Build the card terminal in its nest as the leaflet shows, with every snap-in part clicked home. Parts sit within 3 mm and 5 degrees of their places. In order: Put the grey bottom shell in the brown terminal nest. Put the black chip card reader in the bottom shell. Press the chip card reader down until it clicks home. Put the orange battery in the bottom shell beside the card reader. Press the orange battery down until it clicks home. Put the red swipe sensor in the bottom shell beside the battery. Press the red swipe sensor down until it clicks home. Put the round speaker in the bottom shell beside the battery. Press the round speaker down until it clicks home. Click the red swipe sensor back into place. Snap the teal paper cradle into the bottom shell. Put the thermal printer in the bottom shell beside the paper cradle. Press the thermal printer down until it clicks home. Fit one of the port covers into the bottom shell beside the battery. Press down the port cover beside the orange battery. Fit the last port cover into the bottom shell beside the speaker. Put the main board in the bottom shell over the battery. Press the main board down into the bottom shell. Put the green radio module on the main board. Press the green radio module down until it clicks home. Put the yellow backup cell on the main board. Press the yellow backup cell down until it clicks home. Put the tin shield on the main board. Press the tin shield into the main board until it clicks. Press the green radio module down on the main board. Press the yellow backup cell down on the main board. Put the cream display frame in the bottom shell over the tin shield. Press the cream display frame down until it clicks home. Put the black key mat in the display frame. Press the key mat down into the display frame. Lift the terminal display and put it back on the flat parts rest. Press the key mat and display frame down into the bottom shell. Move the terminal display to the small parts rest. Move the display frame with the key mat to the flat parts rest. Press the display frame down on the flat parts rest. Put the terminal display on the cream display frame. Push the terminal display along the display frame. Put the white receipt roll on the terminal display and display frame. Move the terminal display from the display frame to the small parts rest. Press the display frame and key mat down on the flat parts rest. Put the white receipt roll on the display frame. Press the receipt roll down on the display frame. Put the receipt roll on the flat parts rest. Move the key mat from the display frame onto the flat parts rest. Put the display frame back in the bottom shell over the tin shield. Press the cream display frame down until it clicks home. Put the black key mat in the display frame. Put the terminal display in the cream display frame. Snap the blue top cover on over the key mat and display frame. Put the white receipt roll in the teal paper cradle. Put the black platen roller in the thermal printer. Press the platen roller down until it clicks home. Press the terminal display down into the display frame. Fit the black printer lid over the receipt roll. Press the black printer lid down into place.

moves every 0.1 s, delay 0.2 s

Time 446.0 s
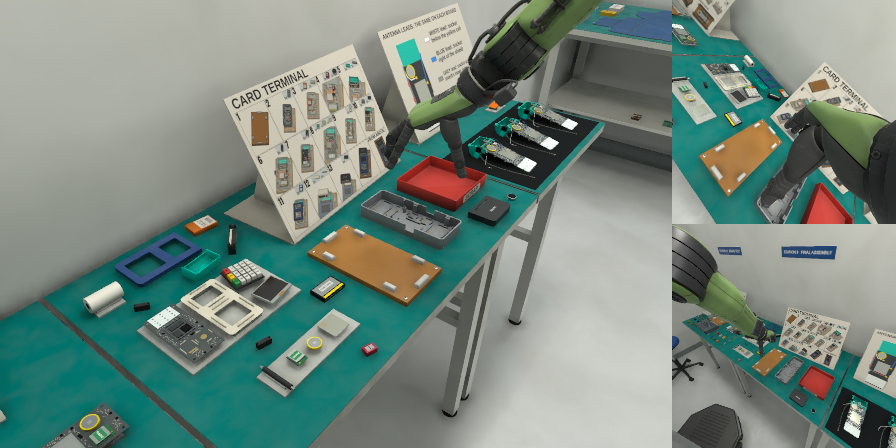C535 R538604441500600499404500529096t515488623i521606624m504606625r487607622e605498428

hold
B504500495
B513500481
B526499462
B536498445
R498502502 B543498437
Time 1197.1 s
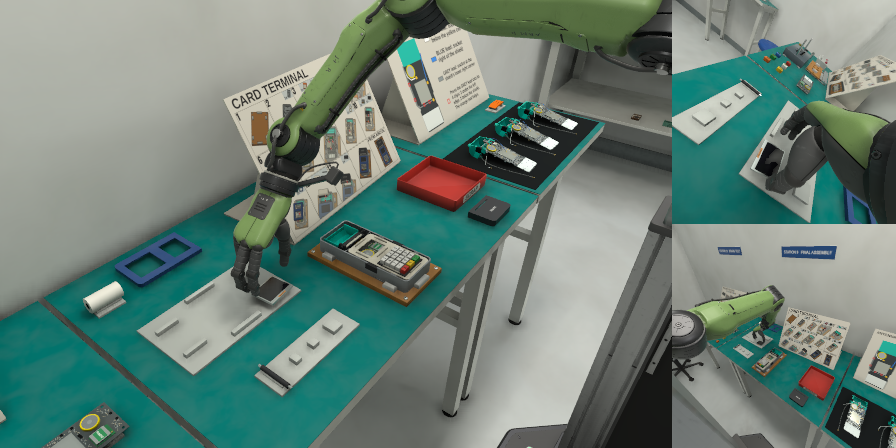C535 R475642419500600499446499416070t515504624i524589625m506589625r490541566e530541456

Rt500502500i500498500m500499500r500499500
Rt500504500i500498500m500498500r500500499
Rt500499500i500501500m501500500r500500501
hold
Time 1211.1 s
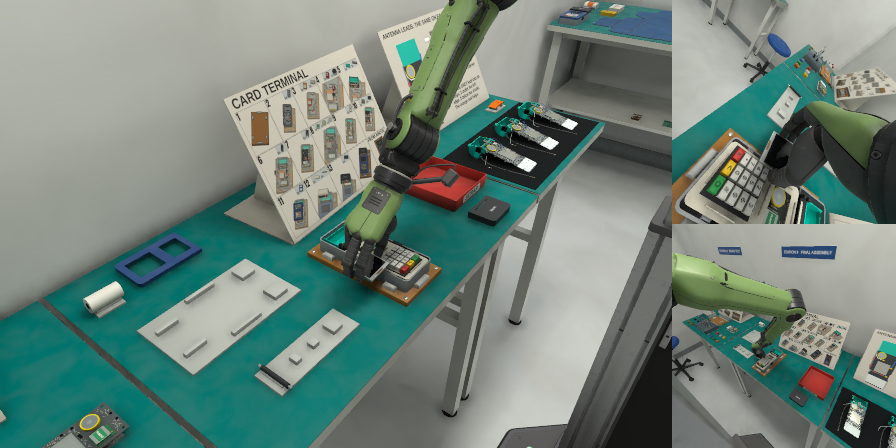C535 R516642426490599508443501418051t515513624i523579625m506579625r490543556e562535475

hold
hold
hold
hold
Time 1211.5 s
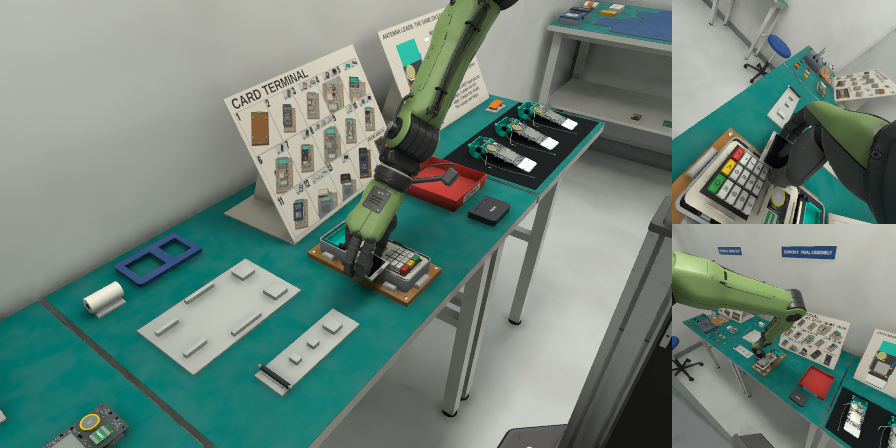C535 R516642426489599507443500418051t516513624i523580625m506579625r490543556e563535475

R501500500t499514498i500491499
R501500501
hold
R501500501
hold
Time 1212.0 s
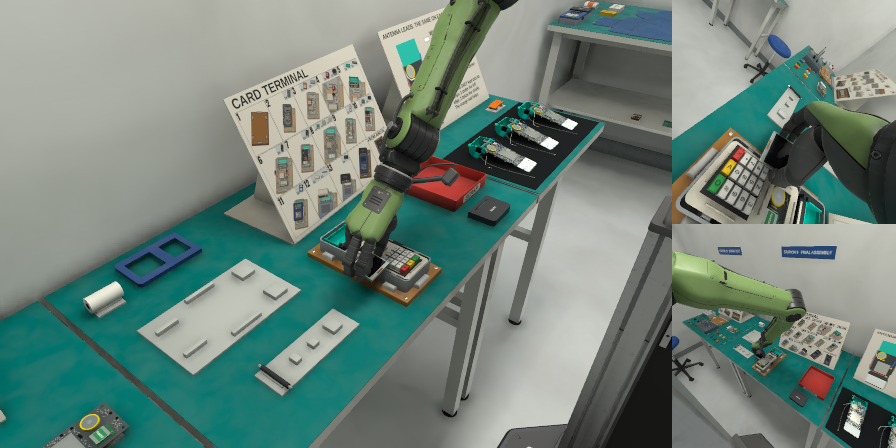C535 R517642426489599507443500418051t515514624i523580625m506580625r490543556e563535475

hold
hold
hold
R502501502
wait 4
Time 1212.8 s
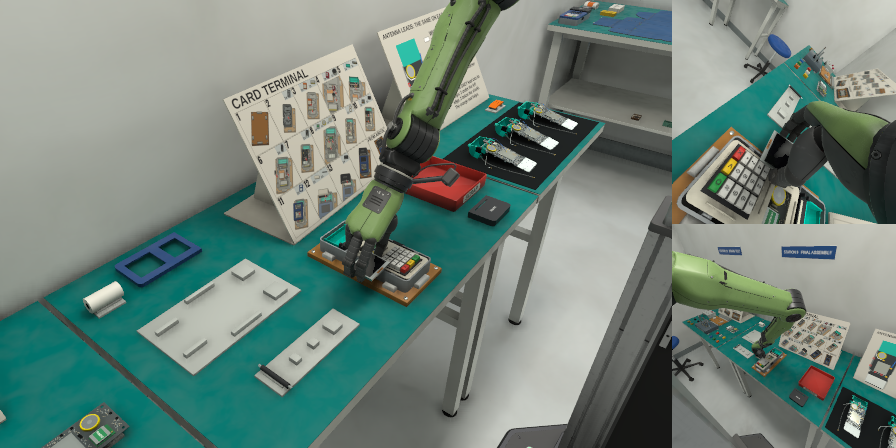C535 R517642427490599507443500418051t515514624i523580625m506580625r490543556e563535475

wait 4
Rt498513499m500491498
hold
hold
hold
R502500502500499499500
hold
R502500502
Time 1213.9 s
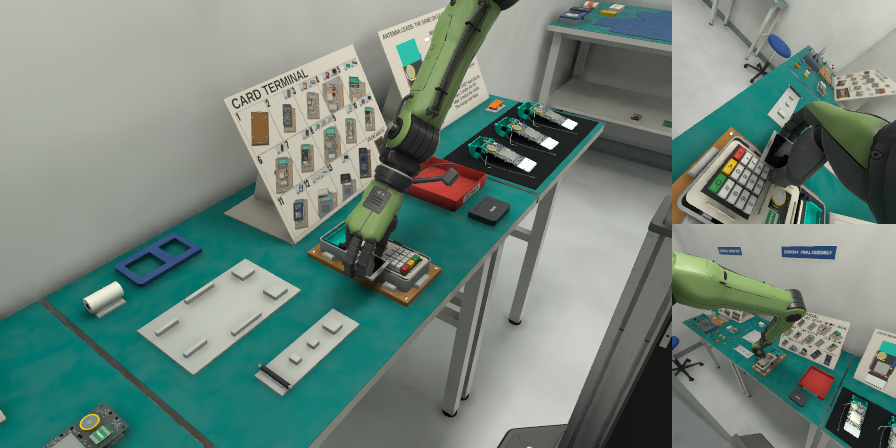C535 R517642427490599507443500418051t515514624i523580625m506580625r490543556e563535475

hold
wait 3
R501500500501500500500
R499500499
R498500498500501500500
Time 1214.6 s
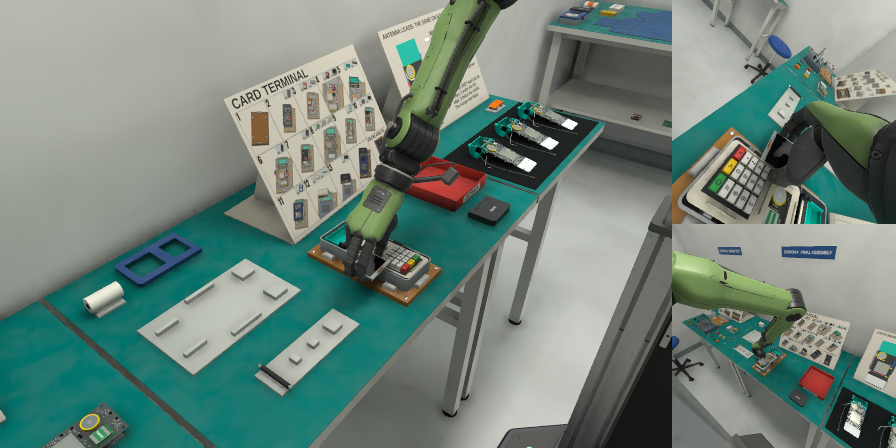C535 R517642427490599507444500417051t515514624i523580625m506580625r490543556e563535475

R498500497
hold
Rt501515498i500492499
hold
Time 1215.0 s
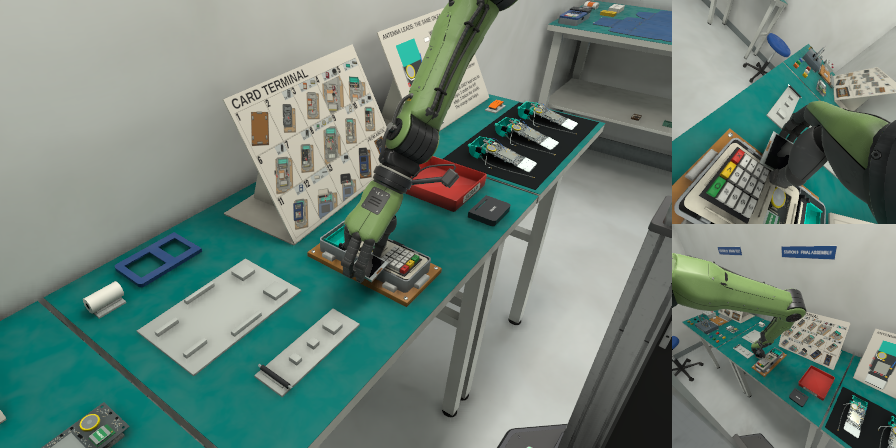C535 R516642426490599508443500418051t513513624i523579625m506579625r490543556e562536475

hold
hold
Rt503515498i499493499m500492498
R499499499
hold
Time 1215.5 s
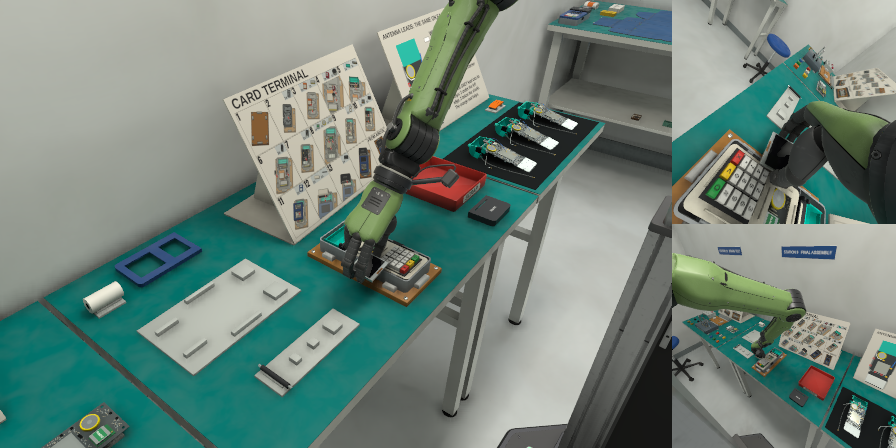C535 R516642426490599507443500418051t513513624i524579625m506579625r490543556e562536475

hold
R500500500
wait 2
R500495500e502496500
R500488500e502489500
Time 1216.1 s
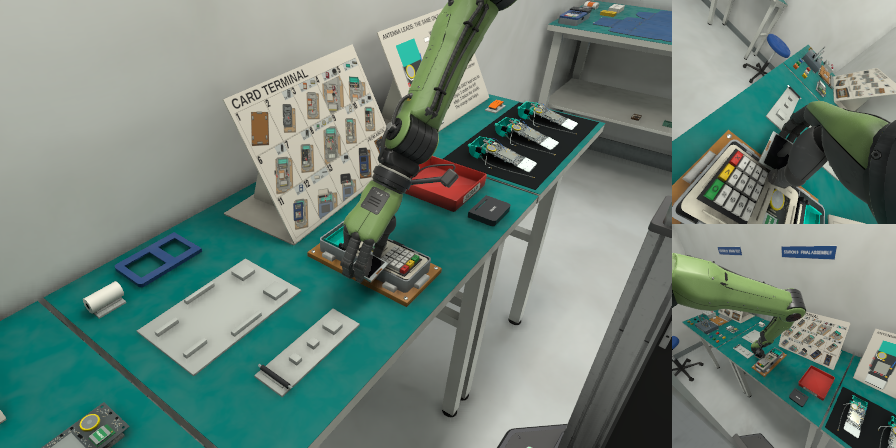C535 R516642426490599507443500418051t515513624i524579625m507579625r490543556e562535475

R500483500e502484500
R501485500500500500500e502485500
R501491500
hold
